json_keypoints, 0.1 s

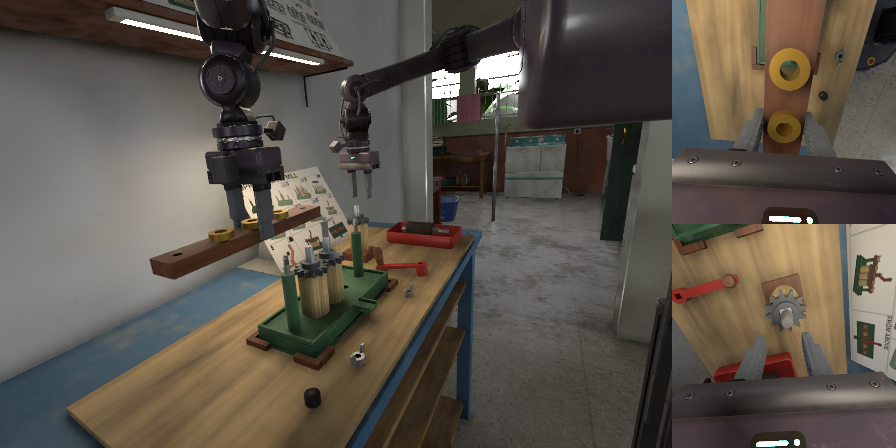R 547 -305 205, 2 -3 -100, 98 -19 2, 40. L 480 197 248, 0 0 -100, -100 3 0, 43. Base. Camera 119 543 376, 51 -82 -26, -86 -50 -8
{"right": {"points": [544.6, -301.3, 325.4, 517.1, -299.2, 204.7, 576.5, -310.6, 206.2]}, "left": {"points": [479.9, 196.5, 368.2, 448.2, 197.8, 248.2, 511.6, 195.9, 248.2]}, "base": [0.0, 0.0, 0.000]}

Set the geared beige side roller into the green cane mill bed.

{"right": {"points": [554.8, -292.5, 325.3, 525.9, -285.1, 205.2, 584.3, -300.9, 205.4]}, "left": {"points": [480.0, 196.8, 370.0, 453.3, 198.0, 250.0, 506.6, 196.4, 250.0]}, "base": [0.2, 0.0, 0.000]}
